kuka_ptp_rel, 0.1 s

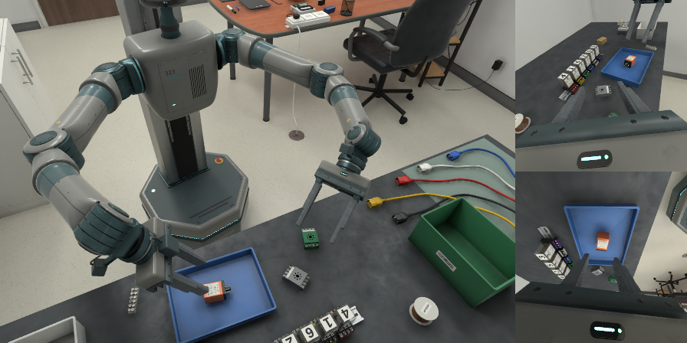R joints 100 37 -86 49 -66 84 -53, 812 -316 921, 21 47 -86, -92 40 0, 58. L joints 93 18 -86 52 -49 48 -49, 872 -27 925, 32 -81 -50, -93 -37 0, 78. Torso joints 491. Camera 1155 -411 1607, -56 40 -72, 57 82 1

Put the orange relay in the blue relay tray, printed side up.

R: PTP_REL {A1 0.01, A2 0.00, A3 0.02, A4 -0.05, A5 -0.01, A6 0.04, A7 -0.04}
